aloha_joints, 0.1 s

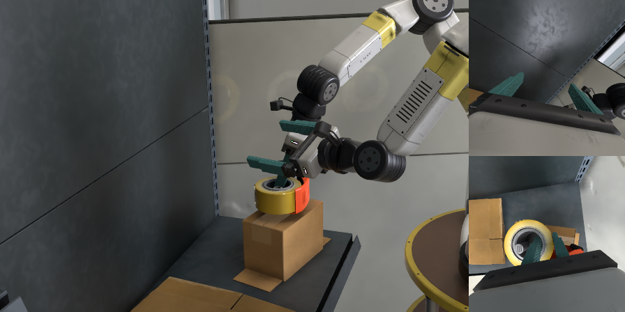R joints 17 30 53 111 124 -50 60, 595 17 208, 34 3 -94, 10 -99 0, 28. L joints 24 -3 -5 145 120 60 46, 555 208 373, 93 -36 -7, -31 -86 40, 110. Camera 141 1393 813, 36 -86 -35, -93 -37 -5
[0.412, -0.044, -0.089, 2.538, 2.100, 1.054, 0.808, 1.00, 0.289, 0.526, 0.927, 1.930, 2.156, -0.865, 1.051, 0.26]

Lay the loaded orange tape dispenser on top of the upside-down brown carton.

[0.412, -0.044, -0.089, 2.538, 2.100, 1.054, 0.808, 1.00, 0.289, 0.528, 0.922, 1.938, 2.150, -0.854, 1.059, 0.01]
